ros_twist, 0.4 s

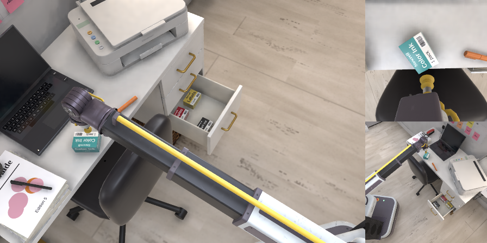R 680 -613 826, 12 -12 -99, -54 -84 4, 40. Camera 456 23 1852, -7 -49 -87, -97 24 -6

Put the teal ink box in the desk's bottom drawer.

twist: {linear: {x: 0.057, y: -0.013, z: -0.122}, angular: {x: 0.24, y: 0.25, z: 0.02}}
gripper: {position: 0.000}
